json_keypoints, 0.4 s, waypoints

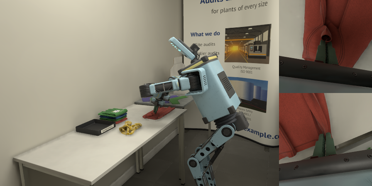R 514 -175 27, 34 1 -94, 94 1 34, 5. L 458 73 35, 34 0 -94, -94 0 -34, 4. Base. Camera -474 1923 616, 50 -85 -19, -87 -50 -4
{"right": {"points": [473.9, -175.5, 140.2, 502.6, -174.6, 23.0, 525.8, -174.4, 31.3]}, "left": {"points": [417.8, 73.2, 148.0, 447.0, 73.2, 31.0, 469.2, 73.2, 38.9]}, "base": [0.0, 0.0, 0.000]}

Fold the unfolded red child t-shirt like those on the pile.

{"right": {"points": [472.9, -175.9, 140.9, 490.8, -174.7, 19.7, 537.4, -174.4, 36.7]}, "left": {"points": [417.6, 73.1, 150.0, 431.7, 73.2, 27.7, 484.0, 73.1, 46.3]}, "base": [0.1, 0.3, 0.000]}
